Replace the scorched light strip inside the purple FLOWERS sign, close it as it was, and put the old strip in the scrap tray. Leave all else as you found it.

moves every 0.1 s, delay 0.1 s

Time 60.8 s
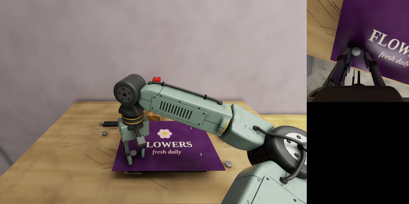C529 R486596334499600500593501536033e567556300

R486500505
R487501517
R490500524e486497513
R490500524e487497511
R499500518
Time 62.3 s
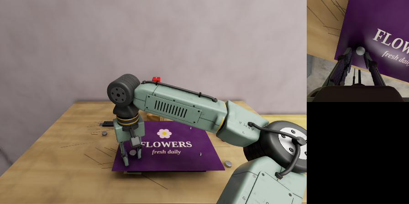C529 R483596335501600500593499536034e565554301

R490500524e487500513
R499500518
R511500509
R515500495
R512499482
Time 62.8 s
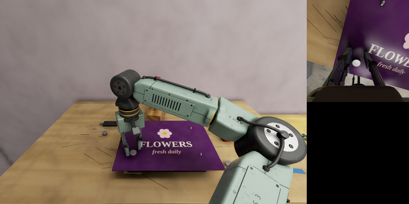C529 R483596343500600500593500536035e561554305

R513499477
R512500477
R502500482e504495493
R492500490
R486500504
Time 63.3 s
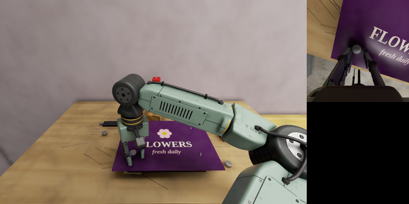C529 R485596334500600501593500536033e567555299

R487500517
R490500524
R489500524
R499500518
R511500509
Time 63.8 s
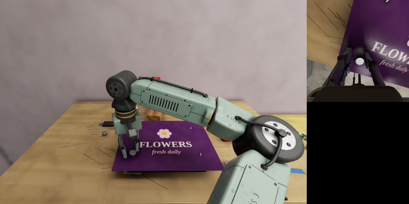C529 R480596343501600500593500536033e561554305

R515499495e513500487
R512499482
R513499476
R512499476
R502500482
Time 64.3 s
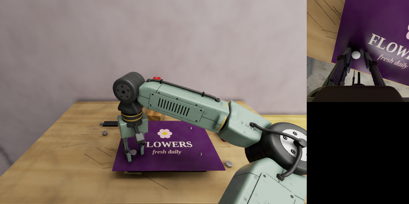C529 R486596337499600501593501536034e566555300

R491500491
R486500505
R488500517
R490500524e486496513
R490500524
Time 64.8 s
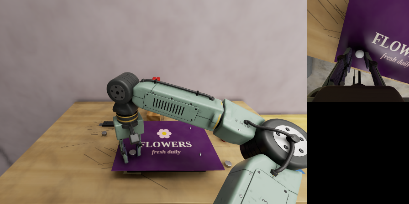C529 R482596338500600500593500536034e563554302

R499500518
R510500509
R515499495
R512499484
R510499486
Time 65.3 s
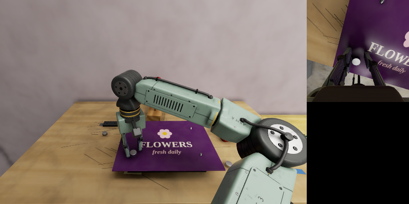C529 R484596342499600500593501536034e563554304

hold
hold
hold
R499500499
R496500498500503499500
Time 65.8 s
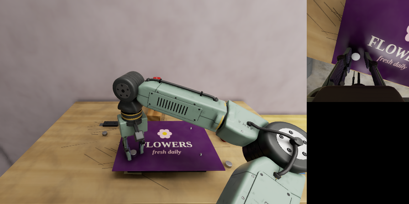C529 R485596339499600500593501536034e565555301

R496500498500516499500e497488497
R498500499500528500500e498483492
R500499499500523500500
R500499500
hold
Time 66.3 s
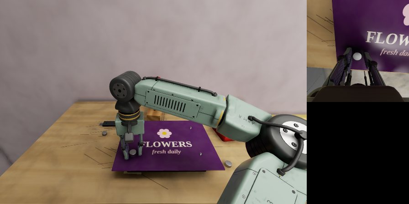C529 R483595338500600500600500507033e564549300

R500500500500500500479
R500500500
hold
hold
hold
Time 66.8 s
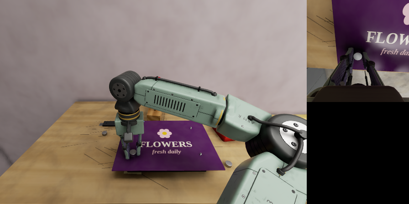C529 R483595338500600500600500507024e564549300

hold
hold
hold
R500500500500496500500
R500500500500477501500
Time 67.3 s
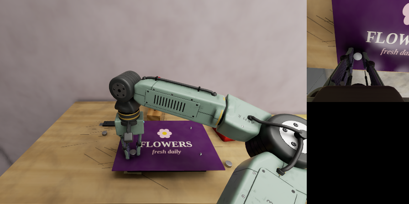C529 R483595338500600500600500507023e564549300

R500500500500457501500e501521510
R500500500500447500500e500513507
R500500500500445500500e501507503
R500499500500444500500e500502501
R500499500499445500500e500502501
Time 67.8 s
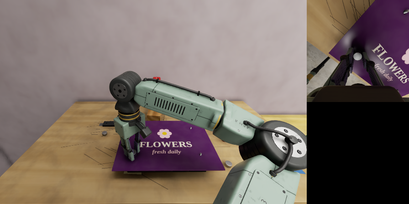C529 R483595339500600500562500578023e564555303

R500499500499446500500e500497499
R500499500500444500500e500502501
R501499499500444500500e500499499
R501499500499445500500e500499500
R501499499500446500500e500497499
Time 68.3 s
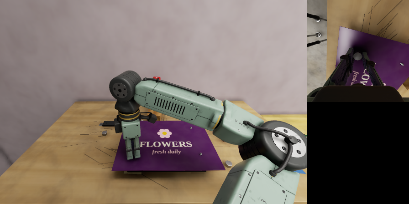C529 R483595338500600500467500594023e564555303

R501498500500445500500e500502501
R501498500500444500500e498500501
R501499500500445500500e499497499
R501500500500446500500e500498499
R501500500500444499500e500495498
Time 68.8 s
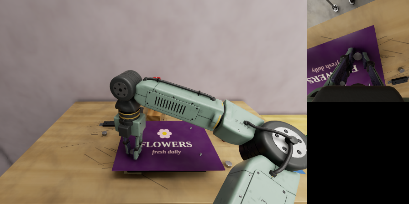C529 R483595339499600500403500523023e564555303

R501499500500444499500e500501501
R501499500500446500500e500500500
R501500500500445500500e500505502
R501500500500448500500
R501500500500468500500e499512506
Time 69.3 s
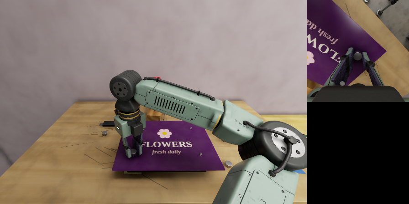C529 R483594339500600500429500430023e564556303

R500500500500488500500
hold
hold
R500492501
R500484501500502500500
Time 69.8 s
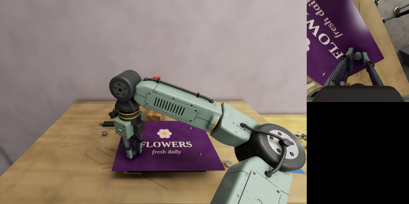C529 R483594338500600500444500417023e563559305

R497486504500510500500
R493493507500519500500e492485501
R489499512500530500500e490482501
R486500516500538500500e487479502
R485501519500543500500e484479504
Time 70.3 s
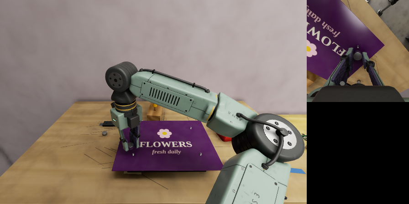C529 R480590342500600500419500441023e560552305

R485501519501545500500e483480504
R484501519501547500500e483493510
R484500519501546500500e482498513
R484501519500546500500e482499513
R484501519501547500500e482501513
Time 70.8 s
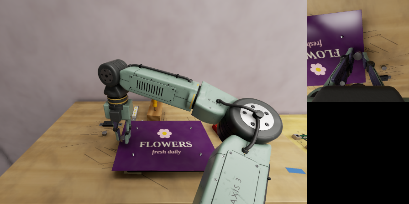C529 R472590353500600500402500519023e551546310

R485501518501546500500e482498511
R485501519500546500500e482499511
R484500519500545500500e481502512
R484502519501546500500e480499510
R484501518501546500500e481503511
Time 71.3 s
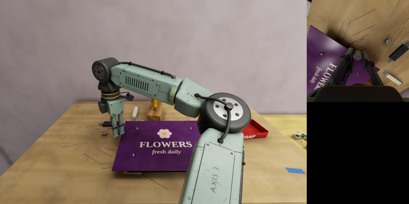C529 R463591363500600499449501586023e541546316

R484500518501547500500e480503511
R485501518500544500500e479499509
R485502518500542500500e479495506
R488505514501535500500e485497504
R492511510501525500500e492507506
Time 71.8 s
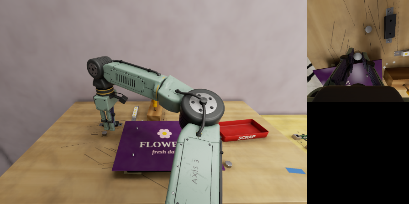C529 R455592372500600499526501596023e529545321

R496523506501514500500e500520509
R498534502500506501500e506524508
R499538500e506520506
R500534500e505516504
R500524500
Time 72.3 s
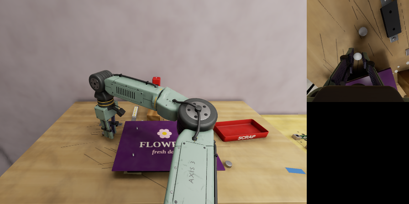C529 R454607374500600500544500590023e529554325

R500516500500500500517
R501507500
hold
hold
hold
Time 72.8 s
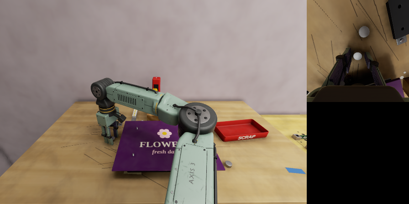C529 R454612374500600500544500590040e530557326

hold
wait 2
R500491500
R500481500
R500470500e495485497
R500463500e493481496
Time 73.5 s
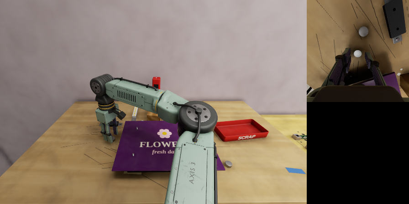C529 R454607374500600500544500590040e530556326

R499462500e493482495
R499467500e493485496
R500474500
R500483500500499500500
R500493500
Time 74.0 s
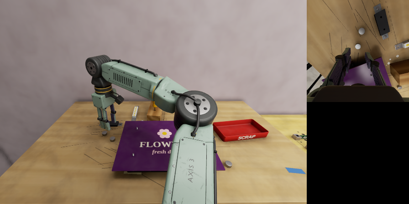C529 R454590374500600500544500590040e527548324

R500498500
hold
hold
B499500500
B495500500
B486499500
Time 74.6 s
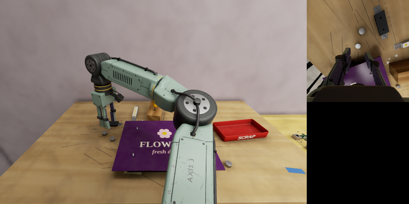C529 R454589374500600500543500590040e526547323

B476498500
B467498499
B458497499
B451496499
B443496500
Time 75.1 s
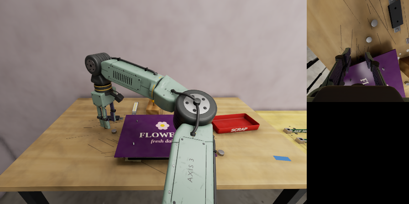C529 R454589374500600500543500590040e526547326

B438496499
B435495499
B432495499
B430495500
B430495500
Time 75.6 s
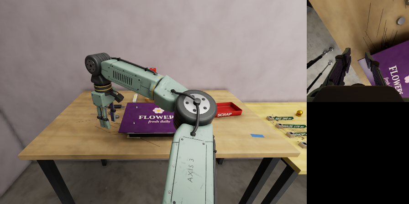C529 R454589374499600500543500590040e526547327

B432495499
B434495499
B438495499
B444496499
B451496499
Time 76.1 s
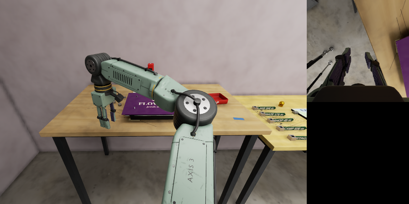C529 R454589375500600500543500590040e526547327

B459497500
B466497500
B476498500
B486499500
hold
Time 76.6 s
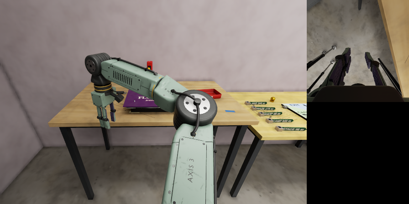C529 R454589375499600500543500590040e526547324

hold
hold
hold
hold
R506501504505499499476
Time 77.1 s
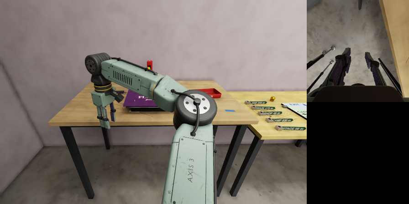C529 R454589374500600500543500590040e526547323

R513503510510498497500
R521503515516496496500
R526504518520495495500e528505491
R530505521523494494500e532512491
R530506523524495494500e533517491
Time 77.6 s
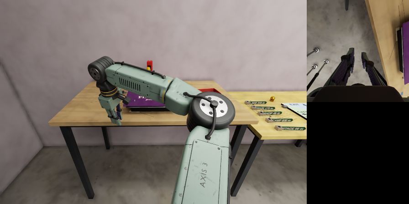C529 R463591381505597525537474589016e534547320

R530505523524495494500e532512488
R530504522524494494500
R530504521524494493500
R530504521524495494500
R530504522524495494500
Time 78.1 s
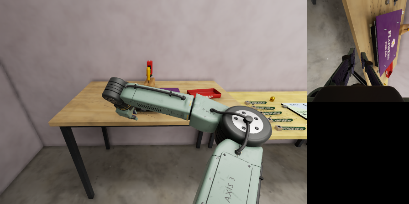C529 R479593393511575565523435572016e551552313

R531504522524494494500
R529503521524494494500e525513481
R530503521525495494500e524517482
R530503521525495494500
R529505521524495494500
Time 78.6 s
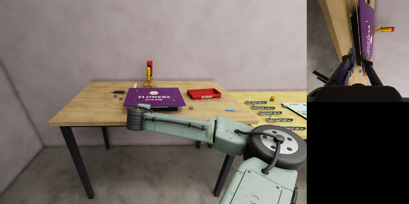C529 R495595404510539592508408538016e565559303

R523509520523496495500
R517514519522497496500
R508515515517498498500
R503512510512499499500
R500506505
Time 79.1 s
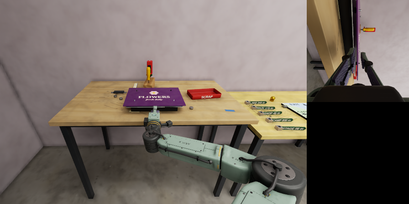C529 R504601413506504600500400504016e572580299

hold
hold
R501500500
hold
R500500500501500500500
R500500505
